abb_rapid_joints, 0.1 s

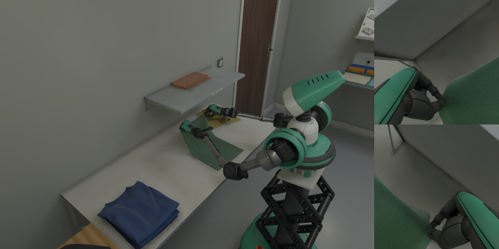R joints 53 24 -44 73 -7 -25 53, 760 -133 168, 70 11 -70, 69 12 71, 0, tips 15 33 124, 17 47 124, 6 45 63, -10 43 56, -22 42 51. L joints 48 19 -33 73 -1 -24 36, 758 129 170, 70 -13 -70, -69 12 -71, 0, tips 15 -41 124, 17 -56 126, 6 -45 63, -10 -43 56, -22 -42 51. Torso joints 261. Base. Camera -269 1285 1170, 55 -64 -53, -77 -64 -2
T_ROB_R: MoveAbsJ [53.1,24.3,-44.1,72.7,-7.1,-25.0,52.5], vmax, fine, tool0;
T_ROB_R: g_MoveTo 0.0;
T_ROB_R: Set_thumb [15.1,32.5,124.1];
T_ROB_R: Set_index [17.4,46.6,124.1];
T_ROB_R: Set_middle [6.2,44.8,63.0];
T_ROB_R: Set_ring [-10.4,42.9,55.8];
T_ROB_R: Set_little [-22.1,41.6,50.7];
T_ROB_L: MoveAbsJ [48.1,18.8,-33.1,73.1,-1.0,-23.9,35.9], vmax, fine, tool0;
T_ROB_L: g_MoveTo 0.0;
T_ROB_L: Set_thumb [14.9,-41.1,123.6];
T_ROB_L: Set_index [16.7,-55.8,125.7];
T_ROB_L: Set_middle [6.4,-44.8,62.6];
T_ROB_L: Set_ring [-10.0,-43.2,56.0];
T_ROB_L: Set_little [-21.8,-41.6,51.2];
Set_torso [261.2];
Set_base [0.0,0.0,0.0];

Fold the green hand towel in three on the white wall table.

T_ROB_R: MoveAbsJ [51.6,23.5,-42.9,72.8,-9.4,-25.0,53.2], vmax, fine, tool0;
T_ROB_R: Set_thumb [18.2,58.0,114.4];
T_ROB_R: Set_index [22.7,22.4,110.7];
T_ROB_R: Set_middle [6.3,44.5,63.1];
T_ROB_R: Set_ring [-10.7,43.2,55.6];
T_ROB_R: Set_little [-21.6,41.6,50.6];
T_ROB_L: MoveAbsJ [47.4,18.3,-32.6,72.4,-1.9,-22.8,36.1], vmax, fine, tool0;
T_ROB_L: Set_thumb [17.7,-64.3,112.9];
T_ROB_L: Set_index [21.1,-29.7,112.7];
T_ROB_L: Set_middle [6.4,-44.7,62.9];
T_ROB_L: Set_ring [-10.2,-42.8,55.4];
T_ROB_L: Set_little [-21.4,-41.3,51.4];
Set_base [-0.2,0.0,0.0];
